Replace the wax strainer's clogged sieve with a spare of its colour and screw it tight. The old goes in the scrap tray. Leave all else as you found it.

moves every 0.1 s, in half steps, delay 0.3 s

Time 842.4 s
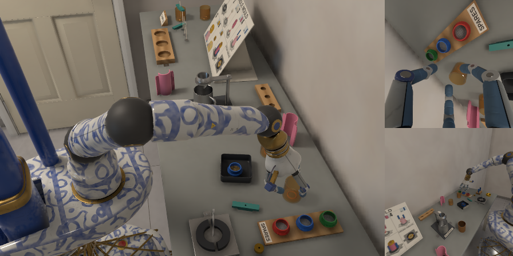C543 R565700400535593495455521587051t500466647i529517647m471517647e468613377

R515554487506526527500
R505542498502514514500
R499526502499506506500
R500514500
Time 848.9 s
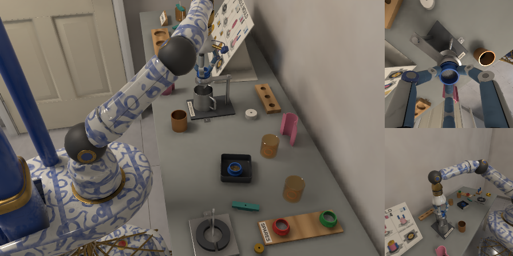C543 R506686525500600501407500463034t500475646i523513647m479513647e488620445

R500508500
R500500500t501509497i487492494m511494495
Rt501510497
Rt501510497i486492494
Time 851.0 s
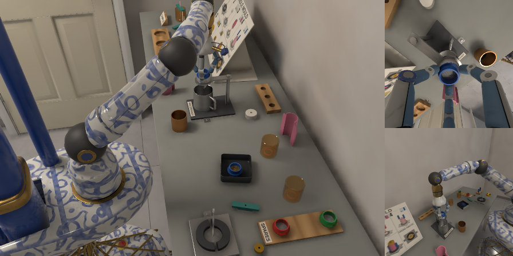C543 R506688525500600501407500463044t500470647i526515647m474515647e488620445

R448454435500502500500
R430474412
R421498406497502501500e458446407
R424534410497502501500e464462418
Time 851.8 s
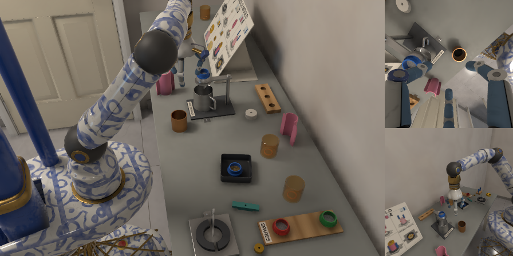C543 R486681502501600501406501465075t500455647i540523647m460523647e475603421

R499578497
R500558500500502500500
R500540500
R500520500
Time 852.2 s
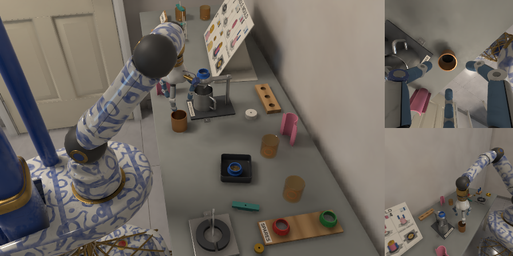C543 R482699497501600500406500467075t500454647i540523647m460523647e478605422

hold
hold
R500502500
R501518503
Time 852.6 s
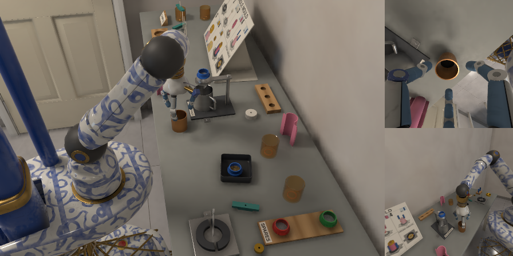C543 R482708497500600499405500468075t500454647i540523647m460523647e481608425

R501534507t500503500i498498500m503499500
R501544507t500505500i496497500m505497500
R500546504t500505500
R500540500t500506500i495498500m505497500e518520513
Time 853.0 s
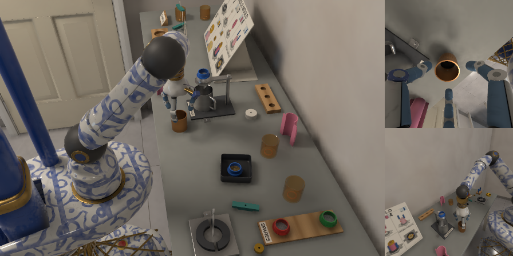C543 R482711497500600499405500467075t500455647i540523647m460523647e481608425

R500530500t500506500i495498500m505497500
R500516500t500506500i495498500m505497500
R500506500t500506500i495497500m505497500
Rt500506500i495497500m505497500
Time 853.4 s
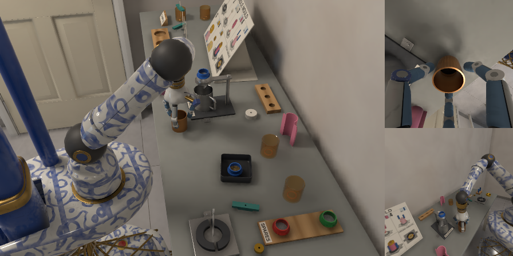C543 R482720498500600499405500467062t500462647i535520647m466519647e486613430

Rt500500499i495497500m502499500
Rt500505498i495497498m506497498
Rt500515495i484490494m517490493
R500496500t500524492i474485488m527485487
R498476499t500525490i471483486m529483485
R498452499
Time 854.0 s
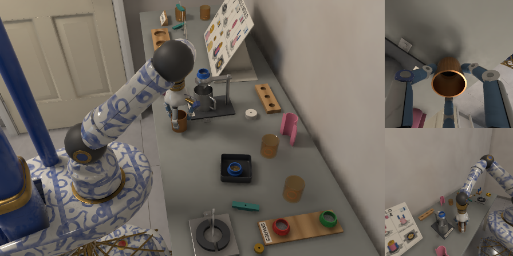C543 R482721498500600500405500467054t500465647i530518647m470517647e486614430

R498426499500492500500m528482486
R500404500499482502500t500523491
R500388500499470502500
R500380500499462502500e482484461
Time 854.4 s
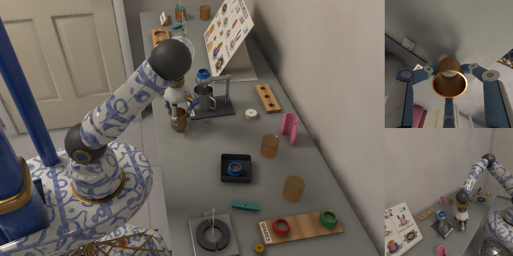C543 R482714498501600500406500467050t500468646i529518646m471518646e483610427

R501378503500456500500e490492469
R508382508500452500500
R524392526499452502500
R542412549499452502500
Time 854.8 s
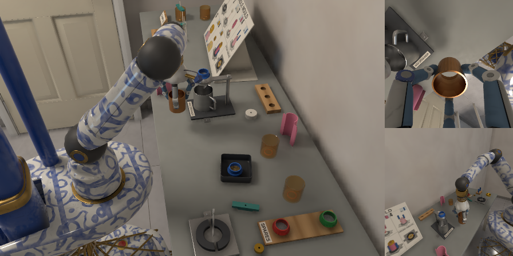C543 R482694498500600500414500450050t500468646i529518646m471517646e479606421

R562450571499452502500
R575482583498452499500
R575502583500456500500
R567512576500462500500
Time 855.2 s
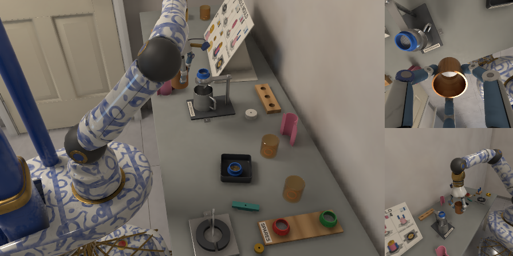C543 R487672503500600500436500424050t500468646i529518646m471517646e480607422

R550528555501474498500
R532542536501484498500
R515542515
R504536506501498498500
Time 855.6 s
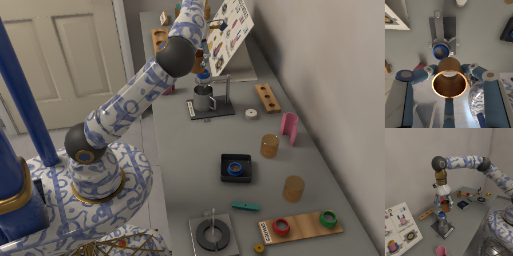C543 R502670520499600499463499407050t500468646i529518646m471517646e488618441

R502520501
R500508500
R500500500
hold
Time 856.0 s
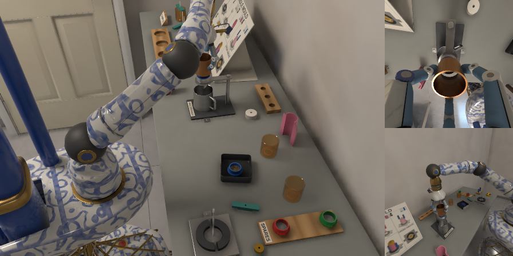C543 R506678525500600499470499405050t500468646i529518646m471517646e490623446

hold
R500504500
R501508503e506510501
R501510503
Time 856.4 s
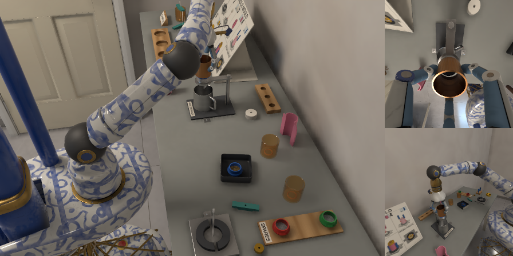C543 R506679525500600499470499405050t500468646i529518646m471517646e490623445

R500512500
R498510499
R500510500
R500510500
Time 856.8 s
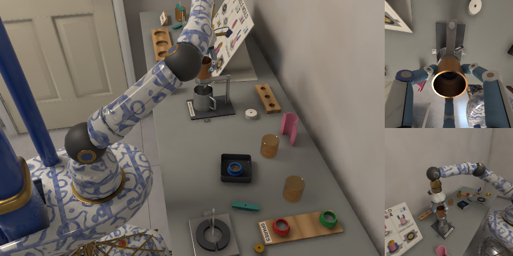C543 R506681525500600499470499405050t500468646i529518646m471517646e491625446

R500510500
R500510500i471483485m527481486
R500510500
R500508500
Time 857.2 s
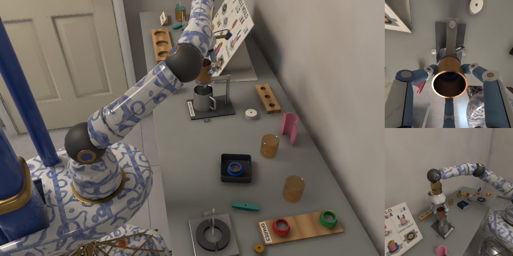C543 R506684525500600499470499405050t500468646i529518646m471517646e492626445

hold
R500500500
hold
R500500500500500500500
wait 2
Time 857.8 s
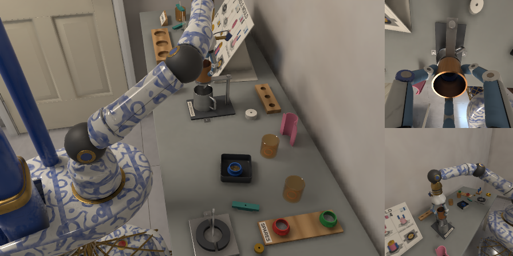C543 R506684525500600500470500405050t500468646i529518646m471517646e492626445

hold
R499500502500516500500
R499500502500534500500
R499500502500552500500
R499500502499570502500
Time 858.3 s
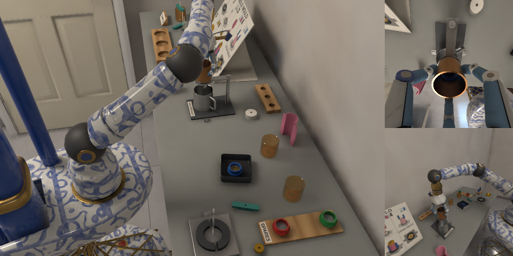C543 R506684525500600500470500405050t500468646i529518646m471517646e492625445

R499500502499588502500
R499502502500602500500e485482504
R497502503500608500500
R497500503500610500500
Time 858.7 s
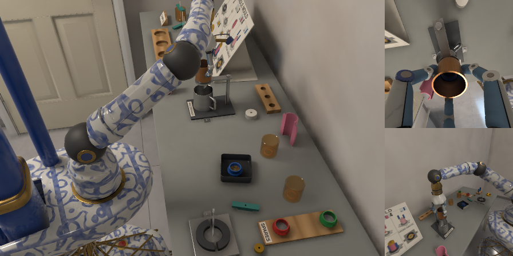C543 R506684525500600500438500421050t500468646i529518646m471517646e490623445

R497502503500610500500
R497502503500608500500e483484508
R498502504501608503500
R498502505501608503500
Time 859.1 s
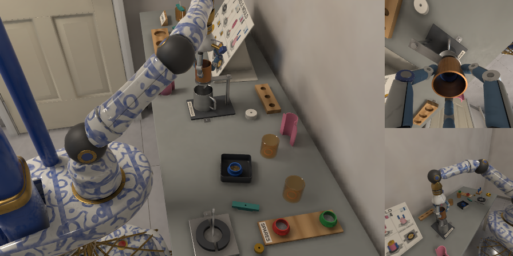C543 R506685525501600500401500486050t500468646i529517646m471517646e486618446

R498502505500610500500
R496502505500610500500
R496502505502610501500e482486507
R498502505502610501500i472485486m527484486
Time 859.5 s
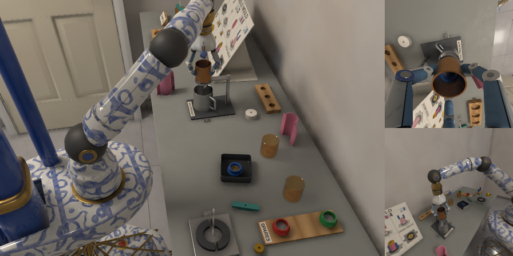C543 R506685525500600500420500560050t500467646i529517646m471516646e482615447

R498502505502608501500
R498502505502610501500
R496502505502608501500
R496502505500608500500
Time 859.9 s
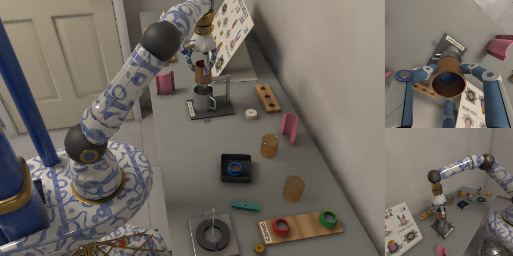C543 R506685524500600499487501599050t500466646i529516646m471515646e478611449

R496502505500610500500e484492511
R498502505502610501500
R498502505503610499500i475483487m530485486
R496502505501610498500
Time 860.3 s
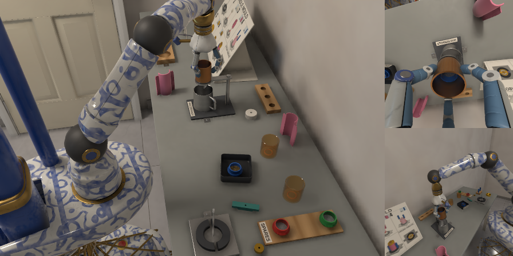C543 R506685524500600499569501572050t500467646i528517646m470515646e472608452

R495502507500608500500
R497502507502610501500
R496502505501610498500
R496502505501608498500
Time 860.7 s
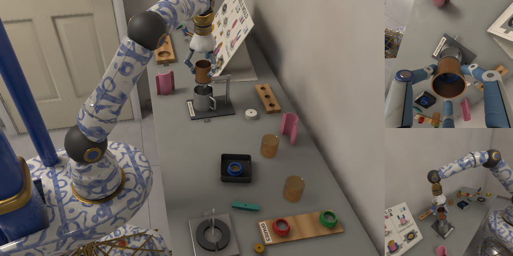C543 R506685524500600499600500501050t500468646i528518646m470516646e468606455

R496502505500608500500e487498510
R498502505500610500500t500521492i474480487m529481486
R498504505500610500500
R496504505500610500500
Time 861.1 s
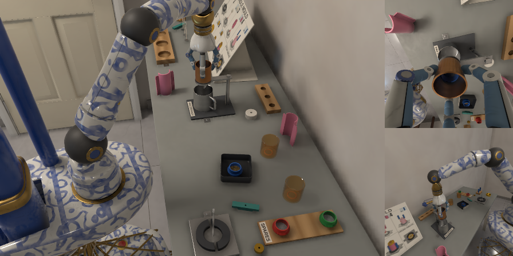C543 R506685524500600500571500430050t500469646i529519646m471518646e464605457

R496504505500608500500
R496504505500604500500t500516495i478486491m522485491
R496504505499584502500t500506499i492495498m507494498
R494508504499562502500t500499500i499501500m499500500e463502534
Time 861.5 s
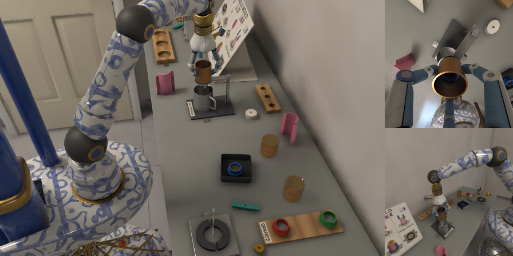C543 R506685524500600500509500400050t500469646i530518646m472518646e462605459

R494508504499546502500i499502500m497500500e439504554
R493506506497534501500t500499499i500502500m497500500e442508551
R497502503500520500500t500499500m496501500e460508535
R497500501500500500500t500494500i500502500m495503500
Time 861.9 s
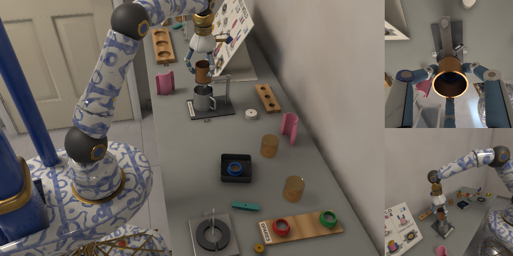C543 R506685524500600500449500414052t500467646i532518646m473519646e457604462

R497498501500480500500t500492500i501502500m495502500
R499500502500456500500t500493500i501502500m496501500
R500500500501434498500t500497500
R500498500503412499500
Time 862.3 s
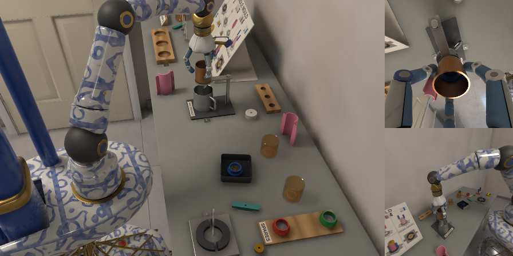C543 R506685525500600500437500422059t500465646i536520647m469520646e448606470

R500498500502398501500
R500500500500394500500
R500500500500392500500i499499500
R501498498500390500500i498498500
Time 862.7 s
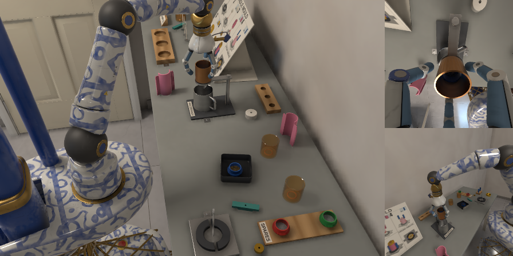C543 R506685525500600500488500401067t500459646i537522647m465521646e451605468

R501498498502390501500
R500500500502392501500
R500500500502392501500
R500500500500392500500
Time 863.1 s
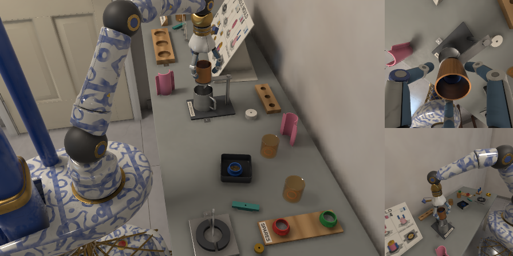C543 R506685525500600499554499416067t500459646i537522647m465521646e453605466

R501498498501392498500
R502498501502392501500
R500498500502392501500m501499500
R500500500500390500500
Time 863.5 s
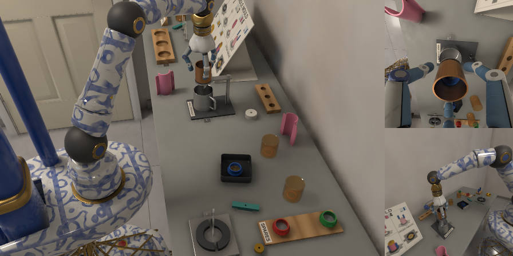C543 R506686525500600499598500479067t500459646i536521647m463521646e456604463

R501500498500392500500
R500500500500390500500
R500500500500392500500
R500500500500392500500
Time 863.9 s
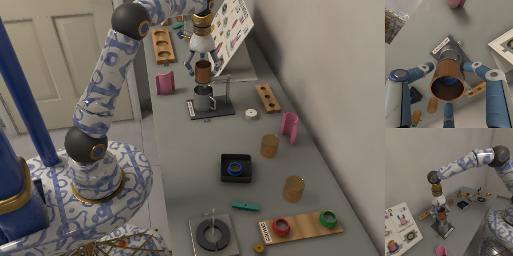C543 R506685525500600500583500555066t500459646i536521647m464521646e459604461

R503500499500392500500
R501500498502392501500
R500498500502392501500
R500498500500392500500
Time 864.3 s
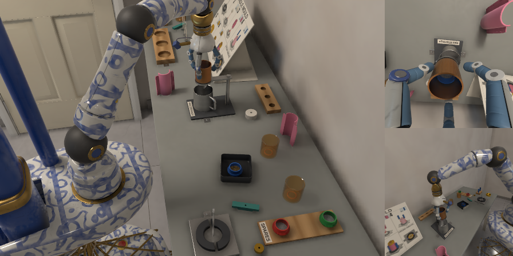C543 R506685525500600499508501600066t500459646i536521647m464520646e464605458

R500500500501392498500
R500500500500392500500
R500500500500390500500
R500500500500392500500
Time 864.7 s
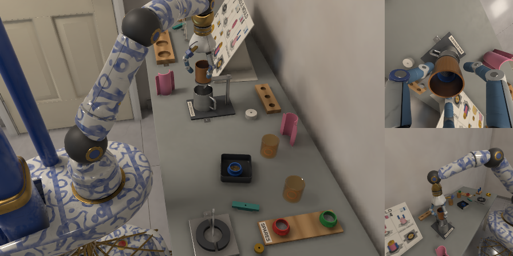C543 R506685525500600500435500576066t500458646i536520647m464520646e467606455

R501498498500392500500
R501498498500392500500
R501500498502392501500
R501500498502390501500
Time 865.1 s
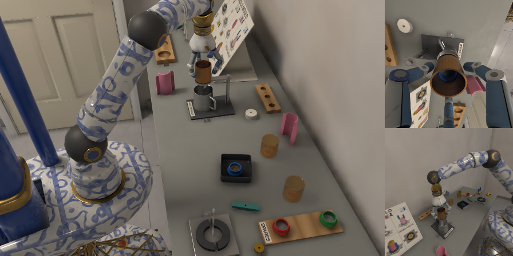C543 R506686525500600500401500516066t500458646i536520647m464520646e470607454

R500500500500396500500t500503500i496498500m503498500
R500500500500412500500t500505500m504498500
R500500500500432500500i496497500m504498500e520512489
R501500498500456500500t500504500i500499500m504498500e525516487
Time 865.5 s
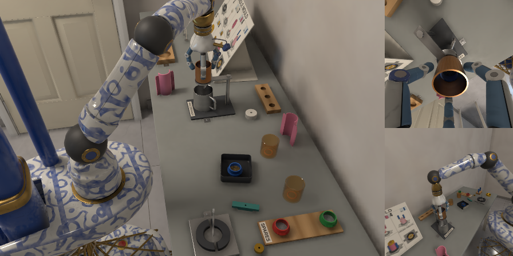C543 R506685525500600500419500441066t500458646i536520647m464520646e474609451

R500500500500476500500t500504500i501500500m504498500e525518487
R500500500500490500500t500504500m504498500
Rt500504500m504498500
Rt500501500i497498499m503499499
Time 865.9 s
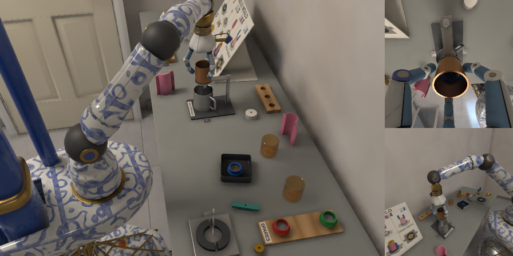C543 R506686525500600499461499408058t500464646i533520647m469518647e480613449

Rt500510497i485491495m514492495
R500498500500508500500t500518493i474485490m524486489
R500498500500528500500t500523491i470482487m529484486
R500498500501552498500m528484486
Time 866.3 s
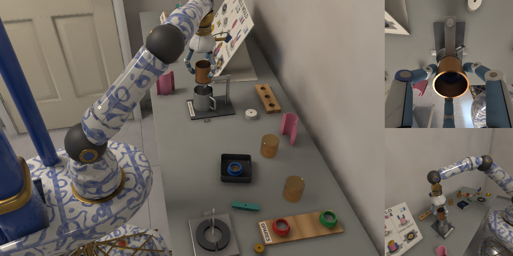C543 R506686525500600499463499407055t500466647i534520647m471517647e481613448

R500498500500580500500t500521492
R500498500500600500500
R500498500500606500500i471484488m526485487
R498498499500610500500
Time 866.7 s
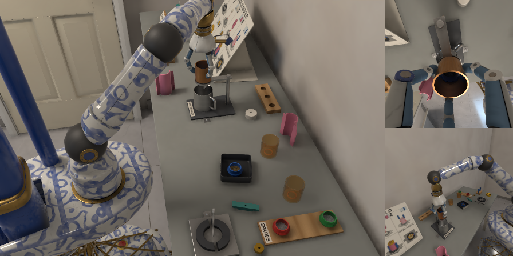C543 R506686525500600499433500426051t500467646i532519646m473515646e478612449

R497498501500608500500
R496498500500608500500
R496500500500608500500
R493500501500608500500
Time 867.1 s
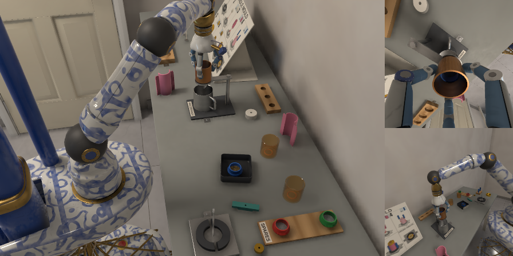C543 R506686525500600500401500486051t500467646i532518646m473515646e475610451

R493500501499606502500
R492500503499608502500
R492500503500608500500i473486488m527488487
R492500503500608500500
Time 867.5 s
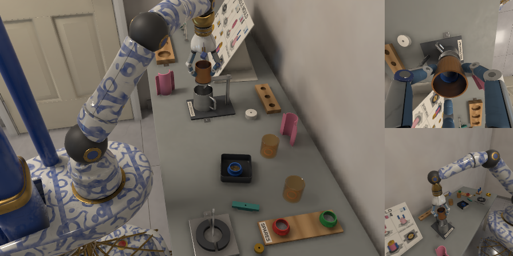C543 R507686525501600500420501560051t500466646i532518646m472513646e471607453

R491500505501608503500
R491500505501606503500t500524491i475485489m528489487
R490500507500608500500
R492500508500608500500
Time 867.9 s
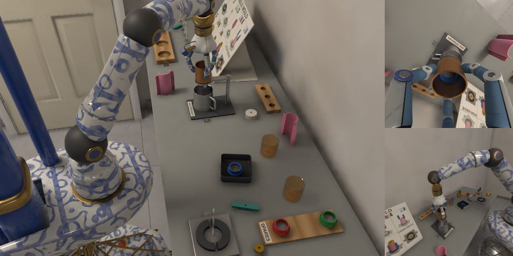C543 R507686524501600499487501599051t500465646i531518646m471513646e466606456

R491500509500608500500
R491500509502606501500m530489486
R491500509502606501500
R493500510502608501500i477484489m531489486
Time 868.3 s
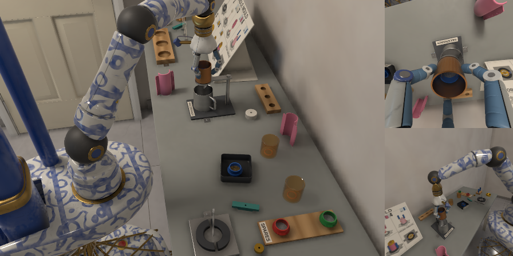C543 R507686524501600499561500579051t500466646i530518646m471513646e463605458

R493500510500608500500
R495500511500608500500i478482489m531489486
R495502511502606501500
R496502509502606501500e491502509
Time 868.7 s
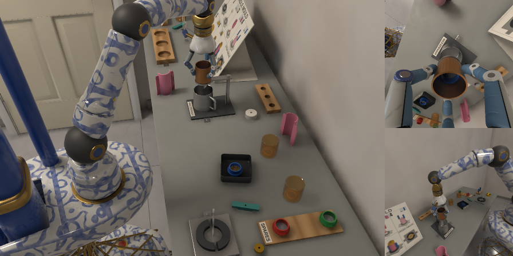C543 R506686524500600499599500512051t500467646i529519646m470514646e459604460

R496502509500606500500e491502509
R499502508500608500500t500520492i475482488m529483486
R499502508500608500500
R499502506500604500500i473482488m528481485
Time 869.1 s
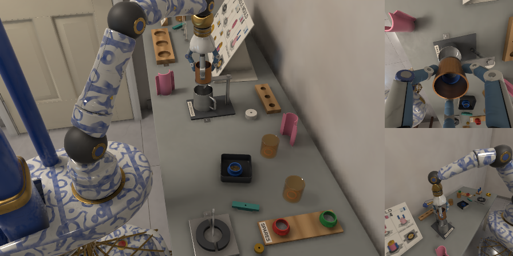C543 R506686524500600499579500438051t500469645i531519646m472518646e456604463

R498502505500592500500
R498502505500578500500
R498502504500560500500i471484488m526480486
R498502504500546500500
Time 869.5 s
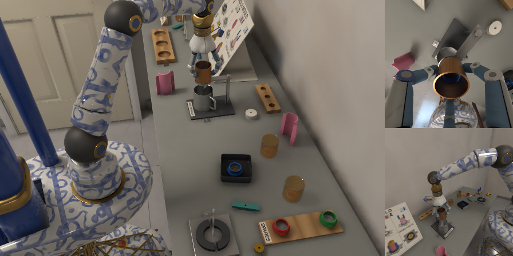C543 R506686525500600499514499401051t500469645i533518646m473519646e454604465

R497502503500542500500
R497502503499542502500i470485488
R497502503499542502500
R497502503500542500500i469487488m524480486
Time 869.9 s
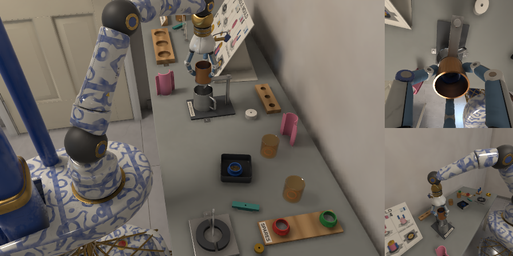C543 R506686525501600499468500405051t500469645i533518646m474519646e451605467

R495502502500542500500e485504513
R495504502499544502500i468489488m523478487e464516537
R496506500499544502500i466491488m521477487e443530560
R497506503499542502500i465494488e439540569
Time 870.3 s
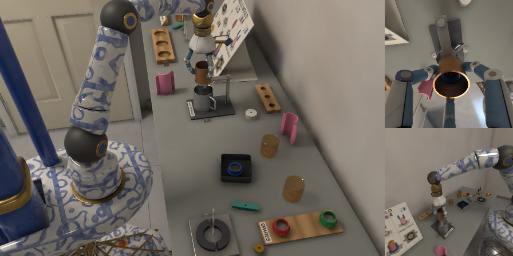C543 R506686525501600500444500417051t500469645i535516646m475519645e451605468

R497506501499532502500i463497488m518475487e453538556
R500500500500490500500e515488480
Ri461501488m517472487
hold
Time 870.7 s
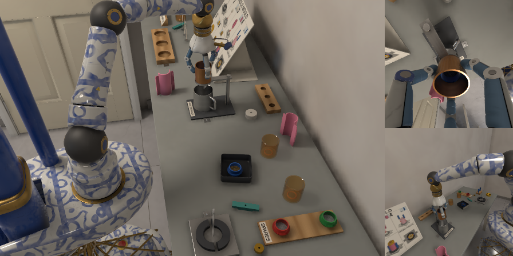C543 R506686525500600499422500437051t500468645i538511646m478520645e441610478

R497500503500502500500
R497500501
R500500500500500500500i464498487m520473486
hold
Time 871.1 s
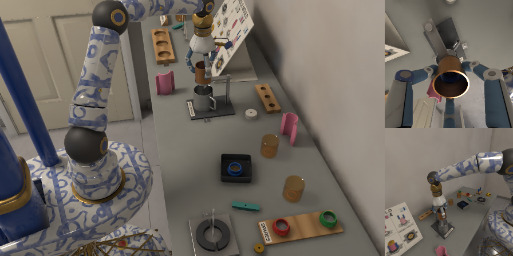C543 R507686525501600499428500431050t500468645i534515646m475518646e443609476

hold
hold
R500500500500500500500m519473486
hold
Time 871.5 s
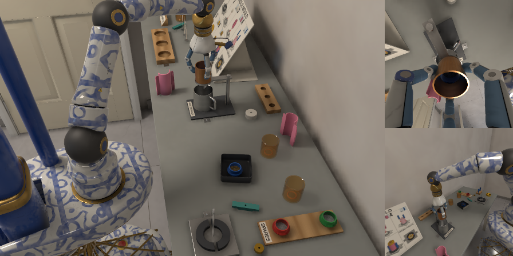C543 R507686525501600499429500430050t500468645i532518646m474518646e443609476

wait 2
Rt500517494i473494491m519478489
Rt500507498i490498498m507492497
Rt500499500i501500500m500500501
Rt500499500i501501500m499500500
Rt500498500i501501500m498500500
Rt500498500i500501500m498500500
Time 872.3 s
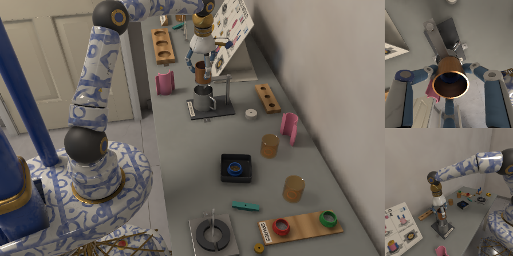C543 R507686524501600499430500429051t500468646i532519646m473518646e443609475

Rt500497500i501502500m497501500
hold
Ri501502500
Rt500498500i501500500m497501500
